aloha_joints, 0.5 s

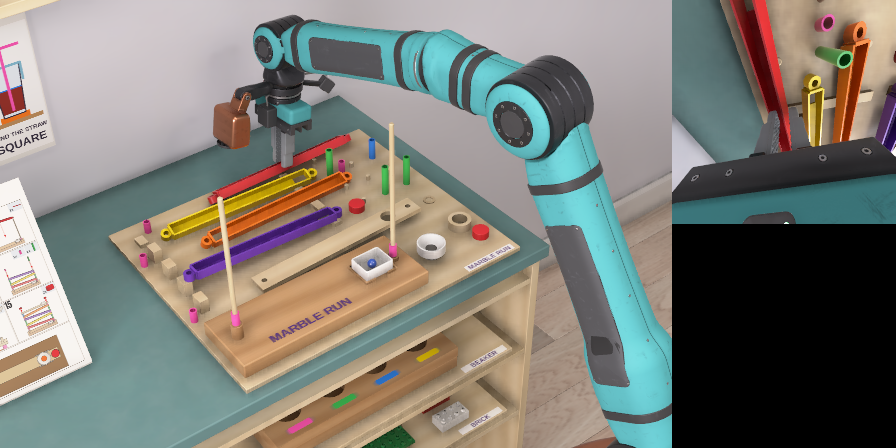R joints -5 23 82 8 77 -86, 866 99 47, -4 12 -99, -100 1 4, 15. Camera -530 1051 1209, 63 -48 -62, -63 -77 -4
[-0.087, 0.399, 1.431, 0.131, 1.341, -1.501, 0.14]

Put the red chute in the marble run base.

[-0.089, 0.399, 1.446, 0.125, 1.320, -1.500, 0.00]
